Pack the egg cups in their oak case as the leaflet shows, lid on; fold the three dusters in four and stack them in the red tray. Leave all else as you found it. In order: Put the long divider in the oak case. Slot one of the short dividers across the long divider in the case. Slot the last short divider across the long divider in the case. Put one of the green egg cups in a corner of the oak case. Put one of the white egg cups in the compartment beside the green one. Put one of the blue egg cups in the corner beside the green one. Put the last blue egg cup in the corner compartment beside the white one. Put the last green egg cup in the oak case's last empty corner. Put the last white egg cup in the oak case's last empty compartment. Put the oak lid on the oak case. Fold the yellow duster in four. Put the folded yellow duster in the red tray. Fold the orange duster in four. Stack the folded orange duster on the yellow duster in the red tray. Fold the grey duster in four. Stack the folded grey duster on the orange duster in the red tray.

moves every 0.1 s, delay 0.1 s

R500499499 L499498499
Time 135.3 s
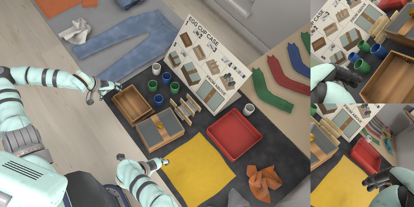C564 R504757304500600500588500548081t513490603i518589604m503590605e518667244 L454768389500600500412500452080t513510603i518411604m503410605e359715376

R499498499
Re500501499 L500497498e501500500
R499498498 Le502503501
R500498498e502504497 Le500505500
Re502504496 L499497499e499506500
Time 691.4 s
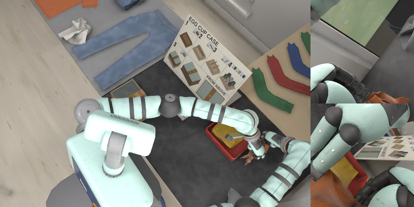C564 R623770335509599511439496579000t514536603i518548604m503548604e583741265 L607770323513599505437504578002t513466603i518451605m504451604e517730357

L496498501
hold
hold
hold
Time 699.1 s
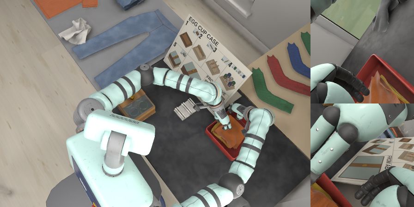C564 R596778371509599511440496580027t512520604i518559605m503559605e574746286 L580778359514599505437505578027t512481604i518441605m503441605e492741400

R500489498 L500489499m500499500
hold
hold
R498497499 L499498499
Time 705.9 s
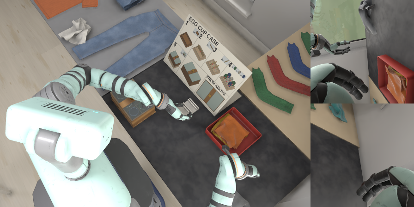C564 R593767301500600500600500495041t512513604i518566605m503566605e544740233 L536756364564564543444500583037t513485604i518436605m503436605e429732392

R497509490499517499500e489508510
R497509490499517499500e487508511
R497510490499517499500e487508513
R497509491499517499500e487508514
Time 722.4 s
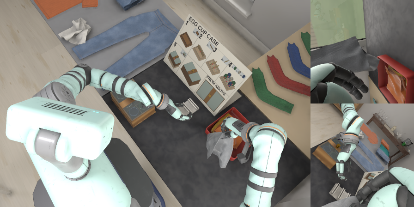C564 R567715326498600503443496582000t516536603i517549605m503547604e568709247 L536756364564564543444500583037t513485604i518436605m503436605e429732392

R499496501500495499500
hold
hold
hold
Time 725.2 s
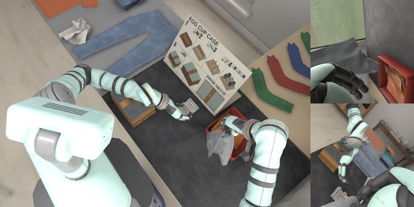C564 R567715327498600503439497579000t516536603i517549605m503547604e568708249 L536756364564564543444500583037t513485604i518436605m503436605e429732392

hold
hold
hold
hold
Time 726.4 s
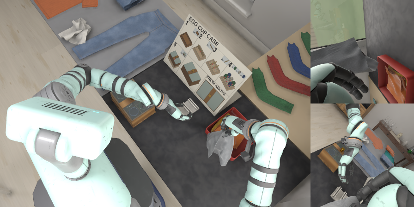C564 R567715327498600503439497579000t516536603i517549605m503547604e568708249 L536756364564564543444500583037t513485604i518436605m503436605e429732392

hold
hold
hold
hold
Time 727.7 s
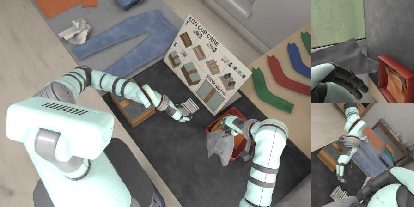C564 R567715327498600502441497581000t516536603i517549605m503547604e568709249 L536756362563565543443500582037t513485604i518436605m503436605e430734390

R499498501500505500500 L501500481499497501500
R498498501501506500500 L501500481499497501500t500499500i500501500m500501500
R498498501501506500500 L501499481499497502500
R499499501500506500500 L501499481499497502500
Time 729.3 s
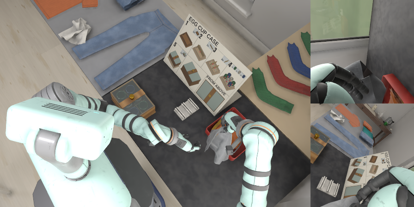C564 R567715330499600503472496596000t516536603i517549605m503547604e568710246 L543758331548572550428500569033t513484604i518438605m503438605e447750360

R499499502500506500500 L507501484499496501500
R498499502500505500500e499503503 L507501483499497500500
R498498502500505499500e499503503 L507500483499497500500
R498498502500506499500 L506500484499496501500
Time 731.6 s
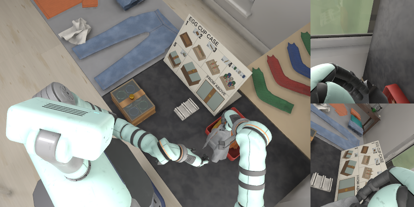C564 R566715332499600504488496599000t515536603i517549605m503547604e567711247 L549760319541574554421500561032t513483604i518438605m503439605e456750347

L504499508
L505500509
L506500509
L506500509499500500500
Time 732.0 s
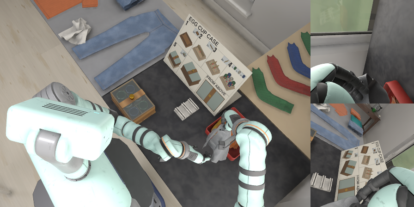C564 R566715332499600504488496599000t515536603i517549605m503547604e567711247 L551761322541574554421499561032t513483604i518438605m503439605e457750350

L505501509
L505500509
L505500509
L505501509
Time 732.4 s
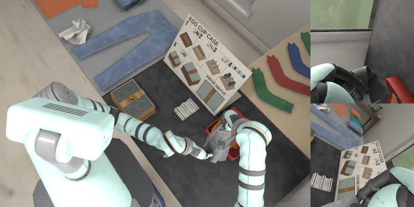C564 R566715332499600504488496599000t515536603i517549605m503547604e567711247 L554761326541574553421500561032t513483604i518438605m503439605e458748352

L504500507
L503499505
hold
hold
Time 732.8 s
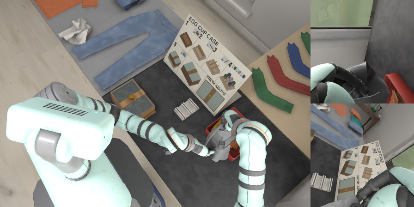C564 R566715332499600504488496599000t515536603i517549605m503547604e567711247 L556762329541574553421500561032t513483604i518438605m503439605e459747354

hold
hold
hold
hold
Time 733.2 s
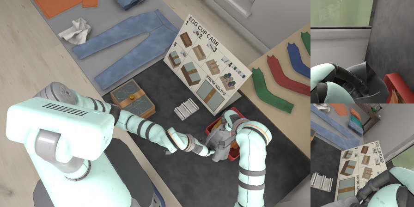C564 R566715332499600504488496599000t515536603i517549605m503547604e567711247 L556762329541574553421500561032t513483604i518438605m503439605e459747354

hold
hold
hold
hold
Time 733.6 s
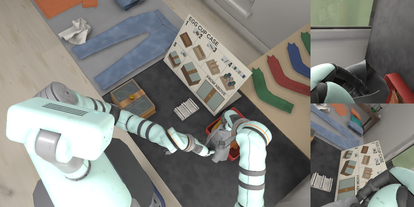C564 R566715332499600504488496599000t515536603i517549605m503547604e567711247 L556762329541574553421500561032t513483604i518438605m503439605e459747354

hold
hold
hold
hold
hold
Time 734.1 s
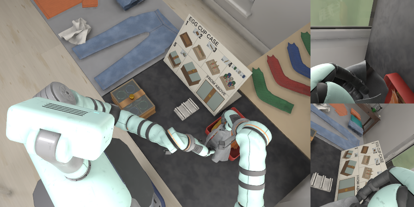C564 R566715332499600504488496599000t515536603i517549605m503547604e567711247 L556762329541574553421500561032t513483604i518438605m503439605e459747354

hold
hold
hold
hold
hold
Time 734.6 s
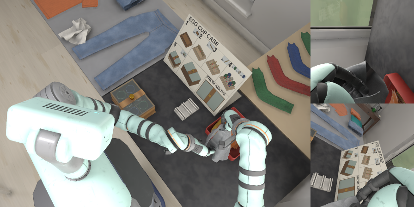C564 R566715332499600504488496599000t515536603i517549605m503547604e567711247 L556762329541574553421500561032t513483604i518438605m503439605e459747354

hold
hold
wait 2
L498499499t500497500i500503500m500502500
Lt500496500
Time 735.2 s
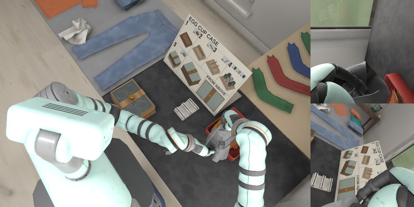C564 R566715332499600504488496599000t515536603i517549605m503547604e567711247 L556762329541574553421500561032t513483604i518438605m503439605e459747354

L498499499t500499500m500502500
hold
Lt500493499i500505499m500503499
Lt500499500i500503500m500502500
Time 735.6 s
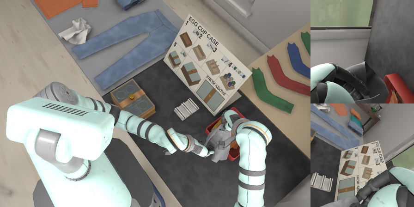C564 R566715332499600504488496599000t515536603i517549605m503547604e567711247 L556762328541574553421500561027t513481604i518441605m503441605e459748354

Lt500498500i500502500m500501500
Lt500493499i500505499m500503500
Lt500499500i500501500m500501500
Lt500494499i500505499m500503499
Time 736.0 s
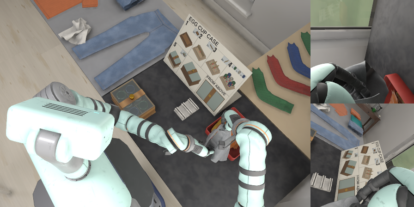C564 R566715332499600504488496599000t515536603i517549605m503547604e567711247 L556762328541574553421500561020t513477604i518445605m503443605e459748354

Lt500502501i500498501m500500501
Lt500496500i500502500m500502500
Lt500501501i500499501
Lt500497499i500503499
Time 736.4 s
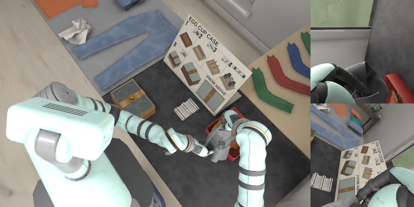C564 R566715332499600504488496599000t515536603i517549605m503547604e567711247 L556762328541574553421500561015t513474604i518447605m503445605e459748354

Lt500492498i500506498m500503499
Lt500501500i500501500m500501500
Lt500496500i500502500m500501500
Lt501492497i500505498m500503499
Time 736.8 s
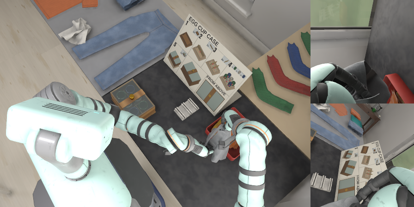C564 R566715332499600504488496599000t515536603i517549605m503547604e567711247 L556762328541574553421500561007t513469603i518451604m503447605e459748354

Lt500502501i500499501m500501501
Lt500501500i500499500m500501500
Lt500497499i500502499m500501499
Lt501487495i499509497m500505498
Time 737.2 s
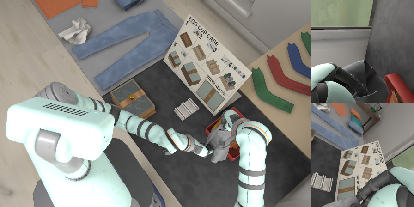C564 R566715332499600504488496599000t515536603i517549605m503547604e567711247 L556762328541574553421500561006t513469603i518451605m503449605e459748354

Lt499502501i500499501m500501500
Lt500503501m500499501
Lt500496499i500502499m500501500
Lt501488496i500508497m500504499
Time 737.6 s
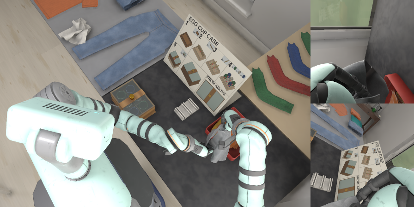C564 R566715332499600504488496599000t515536603i517549605m503547604e567711247 L556762328541574553421500561004t513467603i518452605m503450604e459748354

Lt501487495
Lt500505502i500497501m500498501
Lt500498500i499501500m500501500
Lt501492497i499506498m500503499
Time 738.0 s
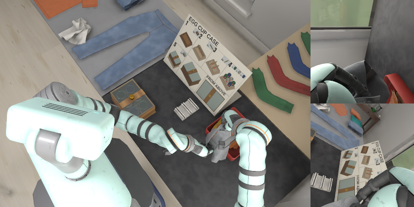C564 R566715332499600504488496599000t515536603i517549605m503547604e567711247 L556762328541574553421500561000t513464603i518453604m503452604e459748354

Lt501487495i499509497m500505498
hold
Lt501488495i500509497
Lm501504499
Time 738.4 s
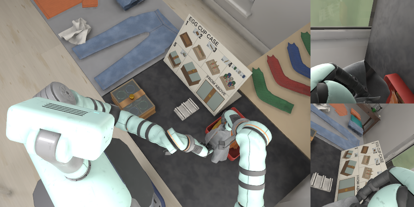C564 R566715332499600504488496599000t515536603i517549605m503547604e567711247 L556762328541574553421500561000t513464603i517454604m503453604e459748354

hold
hold
Lt501487495i499509496m500504498
hold
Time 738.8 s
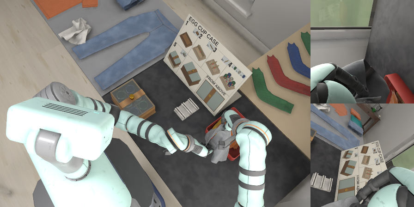C564 R566715332499600504488496599000t515536603i517549605m503547604e567711247 L556762328541574553421500561000t514464603i518454605m504453605e459748354

hold
Lm500504498
hold
Lt501487494m500505498
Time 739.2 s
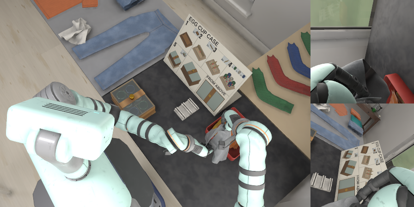C564 R566715332499600504488496599000t515536603i517549605m503547604e567711247 L556762328541574553421500561000t514463603i518454605m503453604e459748354

hold
hold
hold
hold
hold
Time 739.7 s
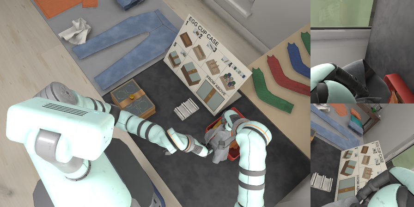C564 R566715332499600504488496599000t515536603i517549605m503547604e567711247 L556762328541574553421500561000t514463603i518454605m503454604e459748354

hold
hold
hold
hold
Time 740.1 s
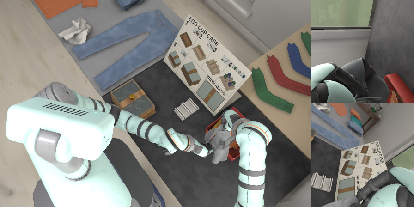C564 R566715332499600504488496599000t515536603i517549605m503547604e567711247 L556762328541574553421500561000t514463603i518454605m503454604e459748354

hold
hold
hold
hold
R499499498500499501500 L497497501500502501500e502496509
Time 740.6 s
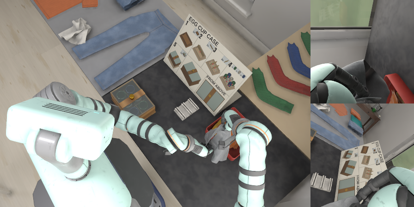C564 R566715332499600504488496599000t515536603i517549605m503547604e567711247 L556762328541574553421500561000t514463603i518454605m503454604e459748354

R499499495 L496495502500504502500e505492515
R500499492500498501500 L494494503501505504500e507489520
R500498490501497502500 L493493503501506506500e509487523
R500497490501497503500 L492492504501507507500e510485524
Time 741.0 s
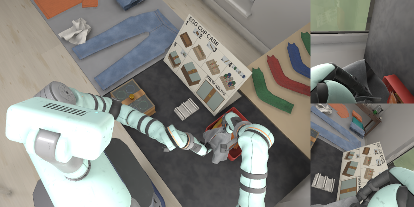C564 R567715329497600504485496599000t516536603i517549605m503547604e567711245 L554761329541576551425496566000t513463603i518454605m503454604e461745360

R500497490500497503500 L492492504501507507500e508487519
R501498490500497503500 L493492504501507506500
R500499489500496502500 L493492504501507506500
R499499490500496502500 L492492503501507507500
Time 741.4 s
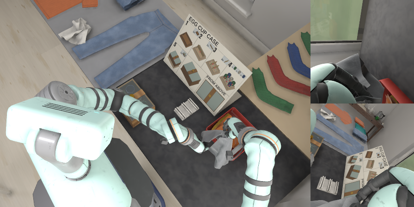C564 R567715325493600505481494598000t516536603i517549605m503547604e567712241 L551758331538579548433488573000t513463603i518454605m503454604e464740368

R499499490500497503500 L492492504501506507500
R499500490501497503500 L493492504501506506500
R499501491501497503500 L492492504502507506500
R499501492500497502500 L492492504502507506500
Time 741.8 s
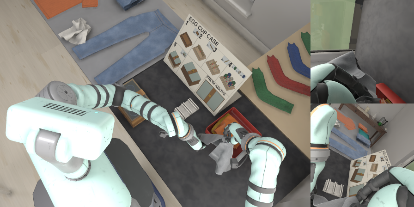C564 R567715320488599505475492597000t516536603i517549605m503547604e567713236 L548755332535582546444479580000t513463603i518454605m503454604e466735373

R498501492500497502500 L493492504501507507500
R498502491500496503500 L493492504501506507500
R498502491500496503500 L492493503501506506500
R497502492501497502500 L492492503501507506500
